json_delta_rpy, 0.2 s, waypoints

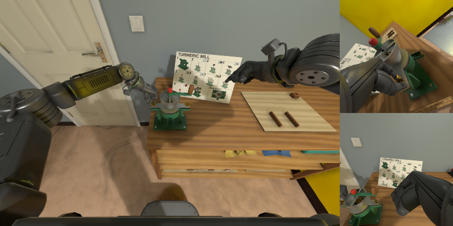R 487 -200 364, 21 60 -77, 94 -34 -1, 0, tips 18 37 67, 15 40 105, 5 37 62, -8 34 56, -19 33 50. L 583 90 167, 0 0 -100, -14 99 0, 3, tips 21 -28 104, 13 -48 106, 6 -38 53, -9 -36 47, -18 -35 43. Base. Head 0 49. Camera 141 0 597, 65 0 -76, 0 -100 0

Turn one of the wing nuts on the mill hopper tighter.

{"right": {"position": {"x": -1.1, "y": -0.3, "z": 0.5}, "grip": 0.01, "thumb": {"thumb_x": 0.0, "thumb_y": 0.1, "thumb_z": 0.0}, "index": {"index_x": 0.0, "index_y": -0.8, "index_z": 0.2}, "middle": {"middle_x": 0.0, "middle_y": 0.3, "middle_z": -0.1}, "ring": {"ring_x": 0.0, "ring_y": 0.0, "ring_z": -0.1}, "little": {"little_x": 0.2, "little_y": 0.2, "little_z": 0.7}}, "left": {"position": {"x": -4.6, "y": -1.1, "z": 0.1}, "rotation": {"roll": 0.0, "pitch": 0.2, "yaw": -1.1}, "grip": 0.00, "thumb": {"thumb_x": -8.2, "thumb_y": -22.3, "thumb_z": -9.3}, "index": {"index_x": 5.0, "index_y": 25.9, "index_z": -13.0}, "ring": {"ring_x": 0.2, "ring_y": 0.2, "ring_z": -0.1}, "little": {"little_x": 0.3, "little_y": 0.0, "little_z": 0.2}}, "base": {"forward": 0.2, "left": 0.1, "turn_left": 0.0}, "head": {"pan": 0.1, "tilt": 0.0}}
